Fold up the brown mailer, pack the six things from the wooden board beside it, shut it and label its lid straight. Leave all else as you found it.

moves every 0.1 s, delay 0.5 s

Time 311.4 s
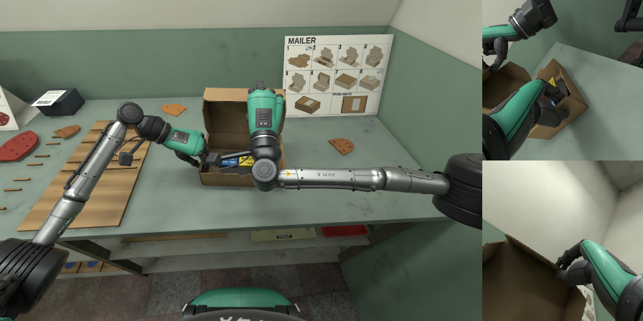C550 R511564356503534594501406533002t515539625i525557627m506557625r490542556l478541551e593560285 L471607336519597513402518513003t516460623i523442625m506442624r490457556l478458551e411587262 E500543

Ri498510497m499513499l500499503
Ri498505498r500499503l500500502
Ri498500499m500503500r500500502l500500502
Ri499496500m500499501r500500502
Ri500494501m501495501r500500502
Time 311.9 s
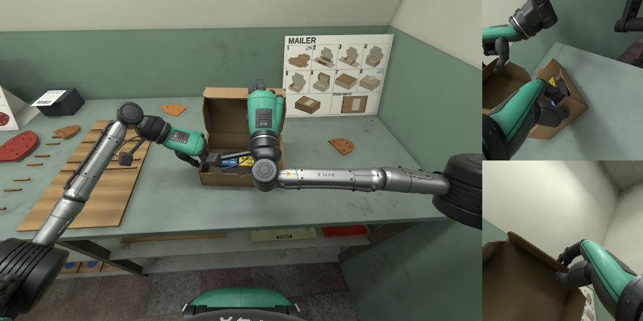C550 R511564356503534594501406534021t515531625i525568626m507568625r490540559l478540553e593560285 L471607335519597513402518513003t516460623i523442625m506442624r490457556l478458551e411587262 E500543

Ri500493501m501494501r500500502l500500502
Ri500492500
Ri500493500m500496500r500501501
Ri500493500r500501501l501500501 Lt500467482
R500504501499500500500m500497500
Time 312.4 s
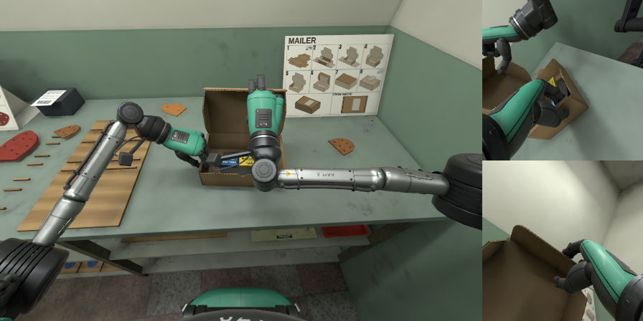C550 R511564356504534594501406534037t514524625i523576624m506577625r490539564l478539557e593560285 L472607335519597513402518513003t516460623i523442625m506442624r490457556l478458551e411587262 E500543

R500513497495500500500i500494499m500498499
R500523494491500500500
R500527499488500500500i500494499
R500526506488500500500e500502499
R501522512490500500500e499499501
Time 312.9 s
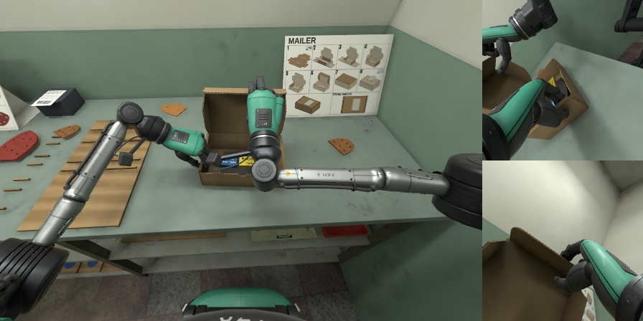C550 R511564356503534594501406534032t514524625i523571626m507572626r490540566l479539559e593560285 L472607335519597513402518513003t516460623i523442625m506442624r490457556l478458551e411587262 E500543

R501518514492500500500
R501511511494500500500
R500504502
R500495480499500500500m500499500
R499490463e506501495
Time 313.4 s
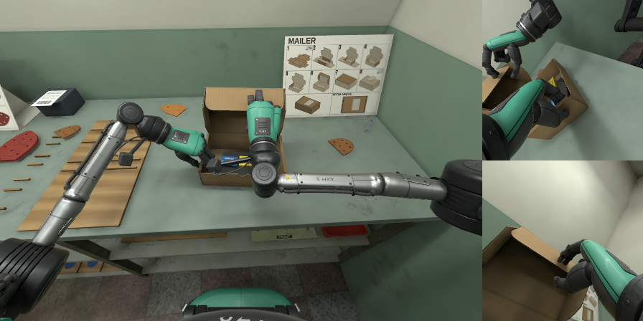C550 R511575356503549587501413549031t514524625i524570626m507571625r490540566l479539559e592562284 L472607336519597513402518513003t516460623i523442625m506442624r490457556l478458551e411587262 E500543

R499491470m500499501
R500496488i500502501
Ri500504501
hold
Ri500502500
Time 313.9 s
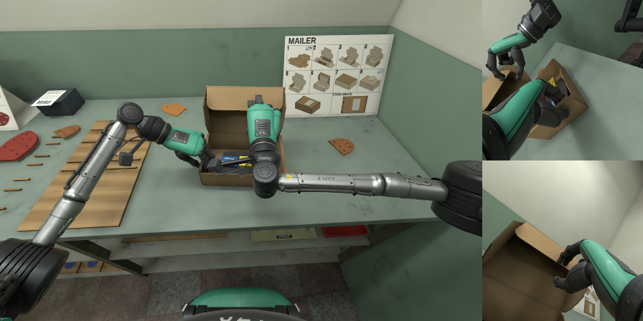C550 R511576350503553585501415553028t514524625i524565625m506570625r490540566l479539559e594562283 L472607335519597513402518513003t516460623i523442625m506442624r490457556l478458551e411587262 E500543

hold
hold
R498493485492501501500t501498500i500502500m500502500
R497485472485501501500t501493500i500507500m500507500
R496475478481500500500t500493500i500507500m500507500e497490507
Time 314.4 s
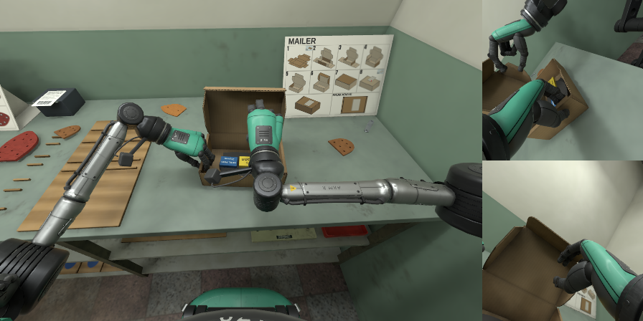C550 R511575347503553585501415553029t514524625i524569626m506569626r490540566l479539559e594562283 L472607335519597513402518513003t516460623i523442625m506442624r490457556l478458551e411587262 E500543

R497468495481500500500i500505500e494483512
R497464505480500500500e490481515
R497464508480500500500e488482515
R497464509481500501500e485481515
R497467511481501501500
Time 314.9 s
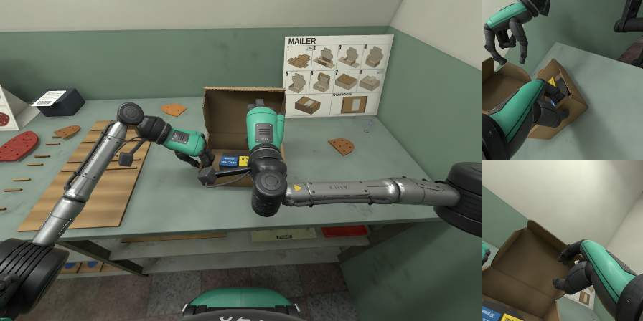C550 R510570339503566575503425566041t515519625i524575626m507575626r490540566l479539559e594561284 L471607336519597513402518513003t516460623i523442625m506442624r490457556l478458551e411587262 E500543

R497478518481501500500
R497490527481500500500
R498498534481500501500
R498502536481500501500
R498503536482500501500
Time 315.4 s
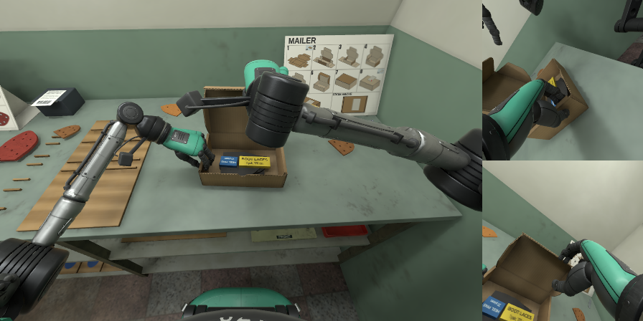C550 R508552341502588548504452588044t515517625i524577626m507577626r490540566l479539559e587551291 L471607335519597513402518513003t516460623i523442625m506442624r490457556l478458551e411587262 E500543

R498504536483500501500
R499513535486500501500
R500525532491500500500e488498503
R501539514496500500500
R501544497
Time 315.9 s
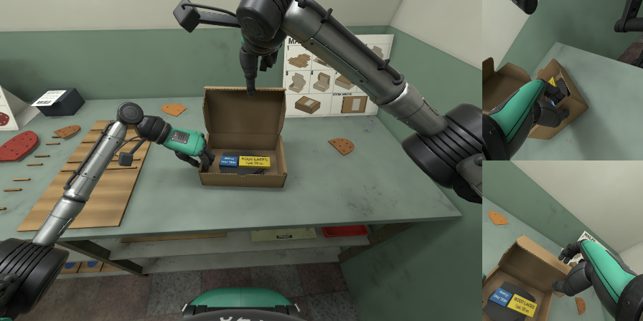C550 R507551355501599515504485599044t515517625i524577626m507577626r490540566l479539559e577546297 L472607335519597513402518513003t516460623i523442625m506442624r490457556l478458551e411587262 E500543

R501533492
R501524495
Ri500498500
R500505502
Rm500501500
